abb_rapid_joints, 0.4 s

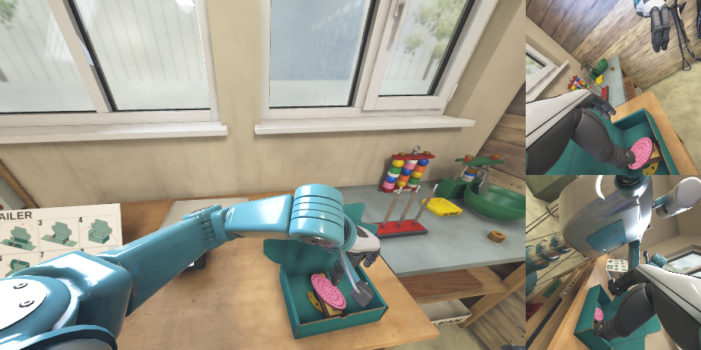R joints 43 43 -13 90 115 -108 -92, 417 -250 217, 11 49 -86, -57 74 35, 64, tips 15 7 125, 21 87 126, 4 86 126. L joints 65 20 -57 127 41 -100 50, 413 8 230, 6 -4 -100, -86 51 -7, 72, tips 15 -3 124, 21 -90 125, 4 -90 126. Torso joints 355. Base. Head 32 30. Camera 129 48 586, 73 46 -50, 53 -85 0
T_ROB_R: MoveAbsJ [42.5,42.6,-12.6,89.6,114.7,-108.4,-92.0], vmax, fine, tool0;
T_ROB_R: g_MoveTo 64.2;
T_ROB_R: Set_thumb [14.7,7.3,124.7];
T_ROB_R: Set_index [21.2,86.6,125.7];
T_ROB_R: Set_middle [4.3,86.4,125.7];
T_ROB_L: MoveAbsJ [64.8,19.6,-56.8,126.8,40.7,-100.1,49.7], vmax, fine, tool0;
T_ROB_L: g_MoveTo 72.0;
T_ROB_L: Set_thumb [15.3,-3.2,124.5];
T_ROB_L: Set_index [20.9,-90.1,125.4];
T_ROB_L: Set_middle [4.3,-90.3,125.7];
Set_torso [354.7];
Set_base [0.0,0.0,0.0];
Set_head [32.0,30.1];

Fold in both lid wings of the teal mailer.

T_ROB_R: MoveAbsJ [42.4,40.3,-12.2,86.6,112.3,-110.0,-93.0], vmax, fine, tool0;
T_ROB_R: g_MoveTo 64.4;
T_ROB_R: Set_thumb [14.8,7.2,124.9];
T_ROB_R: Set_index [21.2,86.8,125.7];
T_ROB_R: Set_middle [4.3,86.6,125.7];
T_ROB_L: MoveAbsJ [61.7,19.0,-55.4,125.1,39.3,-99.6,47.0], vmax, fine, tool0;
T_ROB_L: g_MoveTo 72.4;
T_ROB_L: Set_thumb [15.4,-3.3,124.5];
T_ROB_L: Set_index [20.9,-90.3,125.4];
T_ROB_L: Set_middle [4.2,-90.6,125.7];
Set_torso [397.3];
Set_head [31.9,30.1];
